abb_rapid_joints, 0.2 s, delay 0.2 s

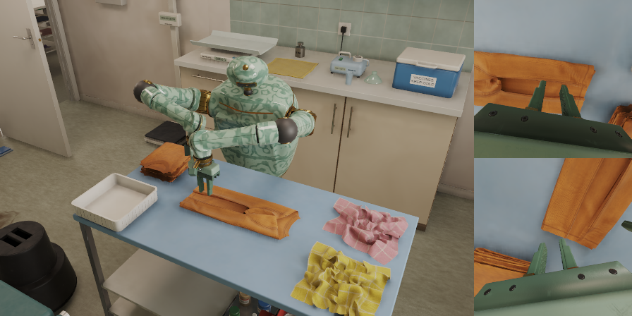R joints 135 26 -106 114 -98 91 -70, 464 -72 88, 5 1 -100, 80 59 4, 25. L joints 130 12 -107 81 -97 99 28, 568 34 92, 0 1 -100, -10 -99 -1, 28. Torso joints 164. Base. Camera 1611 738 1001, -75 -41 -52, -47 88 -2
T_ROB_R: MoveAbsJ [135.2,25.5,-106.1,114.4,-98.2,91.2,-69.9], vmax, fine, tool0;
T_ROB_R: g_MoveTo 25.4;
T_ROB_L: MoveAbsJ [129.7,11.6,-107.3,80.8,-97.2,99.4,27.7], vmax, fine, tool0;
T_ROB_L: g_MoveTo 28.4;
Set_torso [164.4];
Set_base [0.0,0.0,0.0];

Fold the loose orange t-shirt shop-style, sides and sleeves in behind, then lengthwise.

T_ROB_R: MoveAbsJ [135.0,26.2,-106.2,117.3,-99.3,88.9,-81.4], vmax, fine, tool0;
T_ROB_R: g_MoveTo 27.7;
T_ROB_L: MoveAbsJ [128.1,5.6,-107.4,73.2,-97.0,100.2,28.6], vmax, fine, tool0;
T_ROB_L: g_MoveTo 29.9;
Set_base [0.0,-0.1,0.0];
